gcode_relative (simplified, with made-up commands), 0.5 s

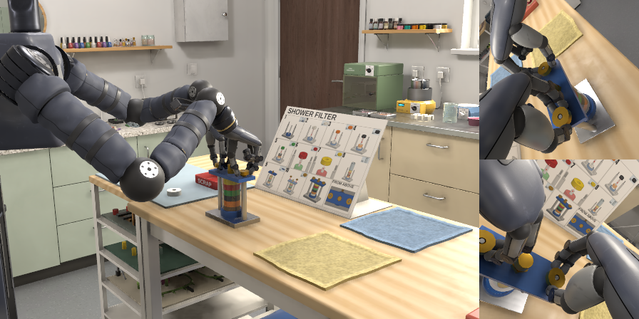R 576 -48 1003, 0 0 -100, 94 35 0, 22, tips 14 29 124, 23 65 124, 6 65 124, -9 40 62, -21 39 56. L 527 53 1001, 0 1 -100, -44 90 1, 21, tips 16 -31 123, 24 -67 125, 6 -68 125, -9 -40 62, -21 -40 56. Base. Camera 290 -1450 1370, 19 96 -23, 98 -20 -2

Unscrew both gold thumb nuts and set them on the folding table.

T1 G91 G1 X0.0 Y-0.3 Z-0.5 A0.1 B0.0 C59.0 S6.5
T1 M100 (thumb) -1.0 -8.7 3.6
T1 M100 (index) 0.5 2.2 1.2
T1 M100 (middle) 0.1 2.4 1.2
T1 M100 (ring) -0.5 0.0 -3.0
T1 M100 (little) 0.3 0.5 -2.5
T2 G91 G1 X1.0 Y-0.3 Z0.4 A-0.1 B0.0 C58.9 S6.1
T2 M100 (thumb) -0.8 8.9 3.5
T2 M100 (index) 0.9 -3.9 0.6
T2 M100 (middle) 0.3 -3.5 1.7
T2 M100 (ring) -0.1 -0.3 -2.8
T2 M100 (little) -0.6 -0.8 -2.7
